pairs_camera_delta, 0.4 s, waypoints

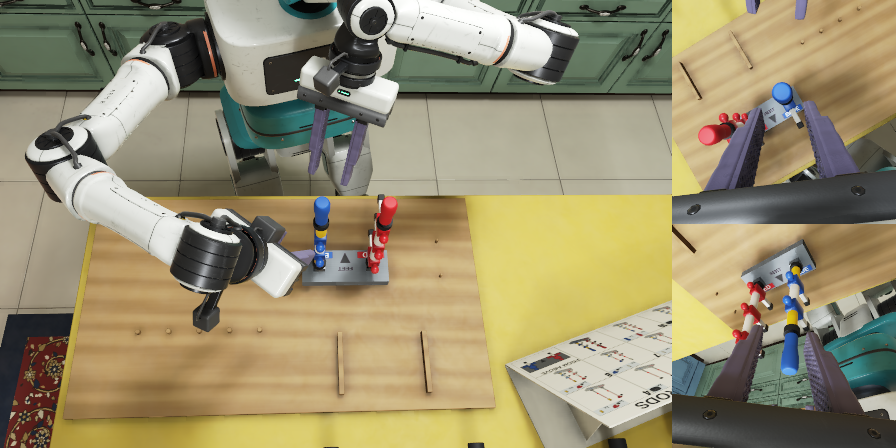R -66 35 819, 27 0 96, -80 -56 22, 44. L -9 -84 850, -18 70 69, -93 -34 11, 43. Base. Camera 1103, 5 -43 -90

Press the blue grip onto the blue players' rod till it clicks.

R: position x=+0 y=+0 z=+0 | L: position x=+19 y=-50 z=-36 rotation rx=+1.5 ry=+7.1 rz=+11.7 | base forward=+0 left=+0 turn_left=+0.0
